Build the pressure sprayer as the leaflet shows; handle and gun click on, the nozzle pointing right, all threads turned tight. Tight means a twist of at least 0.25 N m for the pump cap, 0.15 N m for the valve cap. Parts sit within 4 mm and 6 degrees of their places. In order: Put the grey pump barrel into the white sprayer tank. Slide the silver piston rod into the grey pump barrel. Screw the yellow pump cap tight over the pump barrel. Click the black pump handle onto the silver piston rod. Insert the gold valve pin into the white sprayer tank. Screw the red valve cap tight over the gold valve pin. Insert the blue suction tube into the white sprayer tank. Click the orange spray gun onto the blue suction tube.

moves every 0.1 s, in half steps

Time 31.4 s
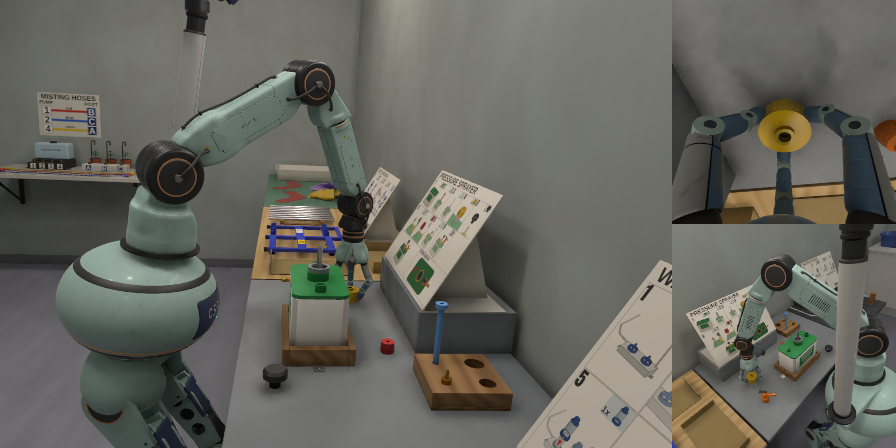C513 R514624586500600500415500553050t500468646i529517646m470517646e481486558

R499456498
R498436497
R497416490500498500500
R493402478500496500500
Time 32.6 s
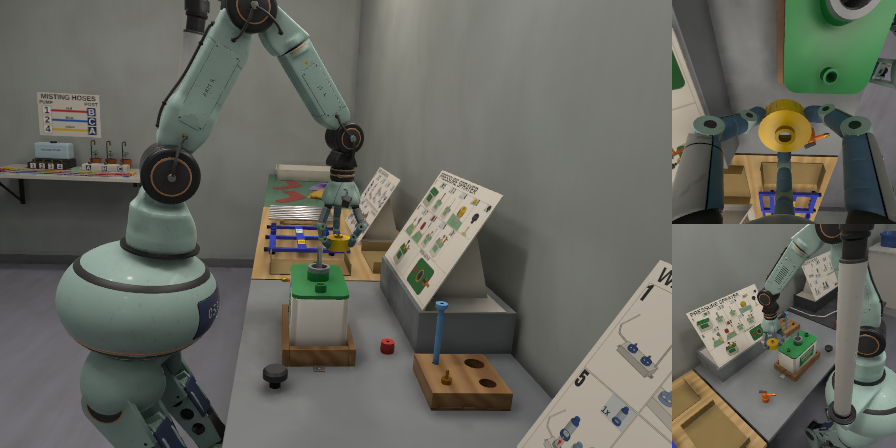C513 R503578552500600501407499537050t500468646i529517646m471517646e451452529

R472452407498484501500
R472452407498486501500
R472452407498486501500
R474454410497486500500
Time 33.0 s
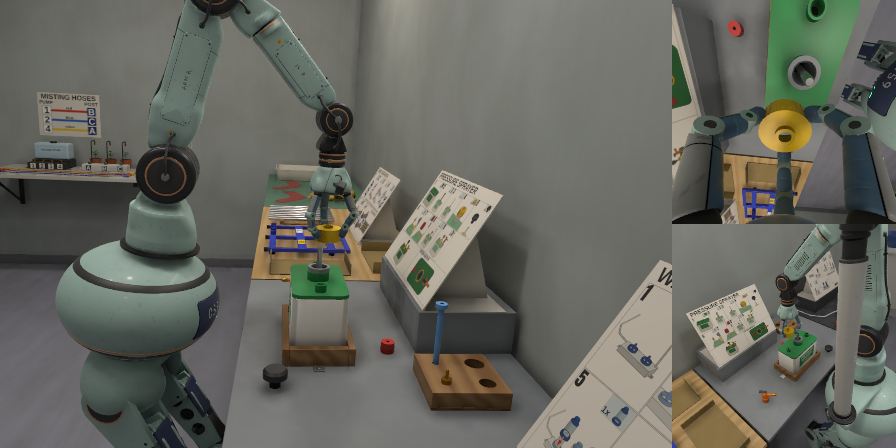C513 R497569535500600502404499527050t500468646i529517646m471517646e436446520

R477466420497488500500
R480482435498490501500
R490500463498494501500t500529486i462479477
R498514487
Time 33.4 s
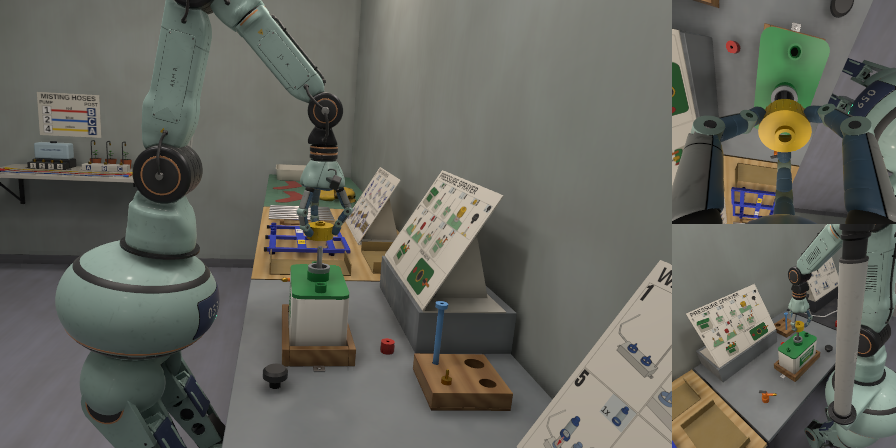C513 R493565521500600502402500520050t500469646i529517646m471517646e428444518

R500514497
hold
hold
hold
hold
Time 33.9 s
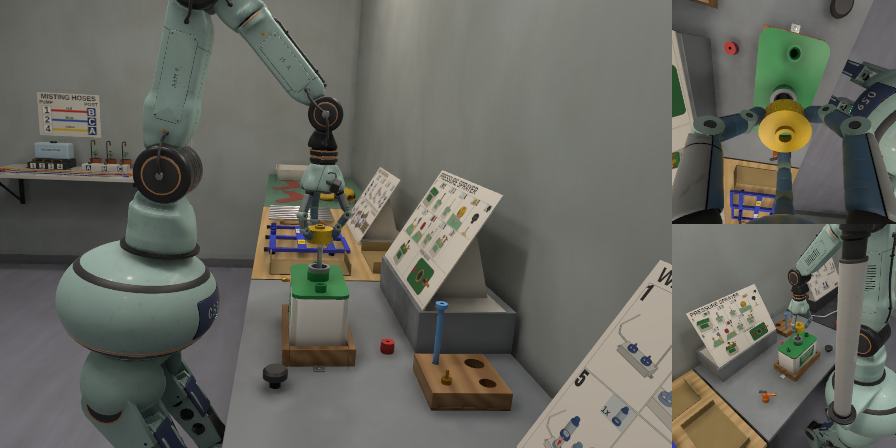C513 R493566521500600501402500520050t500469646i529517646m471517646e429444518

hold
hold
R502508503501500502500
R505518504
R506528501500500503500
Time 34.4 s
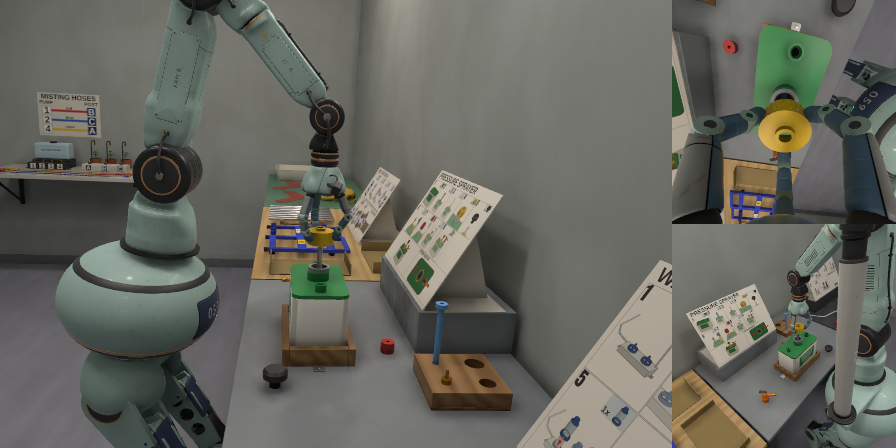C513 R494568522499600501402499520050t500469646i529517646m471517646e432445518

R503534500
R501536502
R500532500502500499500
R499528498
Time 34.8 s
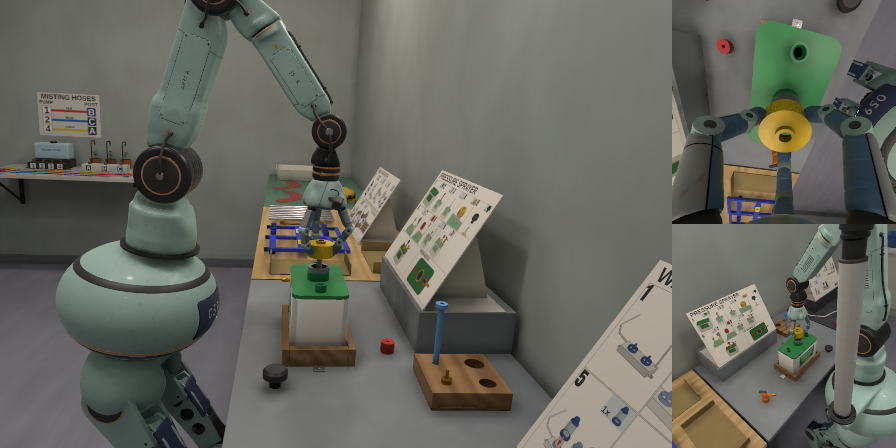C513 R494575522498600501402498520050t500469646i529517646m471517646e438446518

R497526500
R497528500
R499526498
R500524500
